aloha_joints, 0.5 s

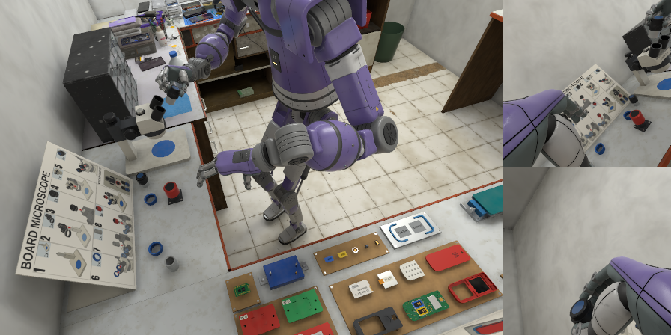R joints -4 46 -20 124 30 21 53, 366 -93 1068, 40 91 -13, 73 -23 65, 31, tips 16 22 124, 23 68 126, 7 67 125, -10 43 56. L joints 0 35 27 128 73 -69 -29, 379 280 1014, 28 -20 -94, -77 54 -35, 96, tips 15 12 123, 21 -106 124, 4 -106 125, -13 -107 122. Torso joints 508. Base. Camera 501 714 1584, -27 -58 -77, -86 50 -8
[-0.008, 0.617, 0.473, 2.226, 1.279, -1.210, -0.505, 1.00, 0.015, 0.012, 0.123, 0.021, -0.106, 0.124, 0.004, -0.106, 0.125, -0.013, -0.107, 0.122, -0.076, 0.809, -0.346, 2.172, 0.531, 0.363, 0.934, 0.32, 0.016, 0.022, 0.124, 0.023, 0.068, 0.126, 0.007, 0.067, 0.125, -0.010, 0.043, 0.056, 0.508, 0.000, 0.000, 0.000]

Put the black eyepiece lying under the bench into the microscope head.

[-0.008, 0.616, 0.473, 2.226, 1.278, -1.208, -0.506, 1.00, 0.015, 0.012, 0.123, 0.021, -0.106, 0.124, 0.004, -0.106, 0.125, -0.013, -0.107, 0.122, -0.075, 0.808, -0.347, 2.171, 0.531, 0.363, 0.934, 0.17, 0.017, 0.045, 0.118, 0.022, 0.058, 0.123, 0.006, 0.055, 0.120, -0.010, 0.043, 0.056, 0.508, 0.004, -0.018, -0.180]
